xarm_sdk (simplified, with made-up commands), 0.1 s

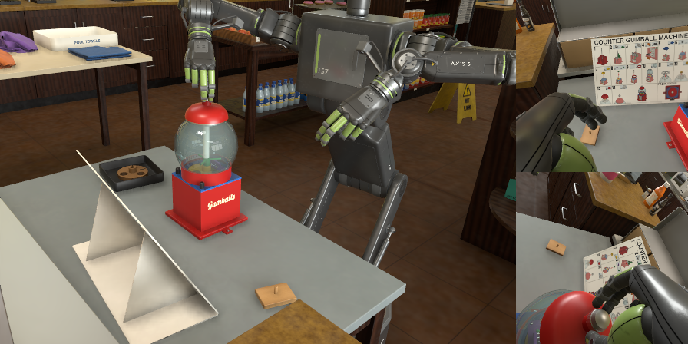R 434 -200 373, 0 1 -100, 72 70 1, 28, tips 14 26 124, 24 68 125, 6 68 125, -10 41 65, -22 39 58. L 380 146 341, -1 -51 -86, -100 0 1, 70, tips 15 -5 125, 24 -89 125, 6 -89 125, -10 -41 66, -21 -39 60. Base. Camera 1319 616 722, -73 -53 -43, -60 80 5
right.set_servo_cartesian([434.1, -199.6, 373.0, 179.6, -0.7, 134.3])
right.set_gripper_position(244)
right.move_thumb(14.4, 25.5, 124.1)
right.move_index(23.5, 67.9, 125.3)
right.move_middle(6.0, 68.2, 125.1)
right.move_ring(-10.1, 41.0, 64.8)
right.move_little(-21.8, 39.5, 58.3)
left.set_servo_cartesian([379.9, 145.7, 341.4, 179.4, -30.4, -89.8])
left.set_gripper_position(617)
left.move_thumb(15.1, -4.5, 124.6)
left.move_index(23.8, -88.8, 125.3)
left.move_middle(6.0, -89.5, 125.1)
left.move_ring(-9.8, -40.6, 66.4)
left.move_little(-21.0, -38.9, 59.5)
base.move(0.0, 0.0, 0.0)

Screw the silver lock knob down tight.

right.set_servo_cartesian([435.2, -201.0, 372.3, 180.0, -0.2, 155.3])
right.set_gripper_position(241)
right.move_thumb(14.6, 25.7, 124.1)
right.move_index(23.5, 67.8, 125.3)
right.move_middle(6.0, 67.7, 125.0)
right.move_ring(-10.1, 40.0, 65.5)
right.move_little(-20.7, 39.5, 59.2)
left.set_servo_cartesian([379.8, 145.6, 341.1, 179.5, -30.4, -89.9])
left.set_gripper_position(615)
left.move_thumb(15.3, -4.7, 124.6)
left.move_index(23.4, -87.8, 125.4)
left.move_middle(6.0, -89.7, 125.1)
left.move_ring(-9.8, -40.7, 66.4)
left.move_little(-21.6, -38.6, 59.6)
base.move(0.2, -0.2, 0.0)
